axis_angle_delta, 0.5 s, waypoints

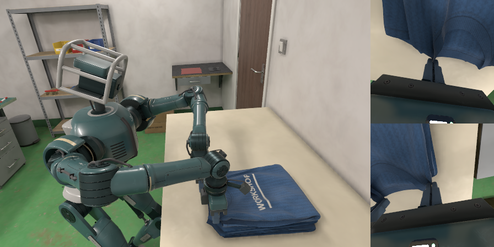R 536 -156 874, 0 0 -100, 39 -92 0, 2. L 450 -24 860, 1 2 -100, 38 -92 -2, 2. Base. Camera 654 -660 1467, -33 83 -44, 94 35 -6

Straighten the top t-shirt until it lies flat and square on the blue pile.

right position: 0.0 0.0 0.0; rotation: -0.85 -0.37 -0.37 0.1; gripper: 0.0
left position: -0.2 -0.2 0.0; gripper: 1.6
base: 0.0 0.0 0.0
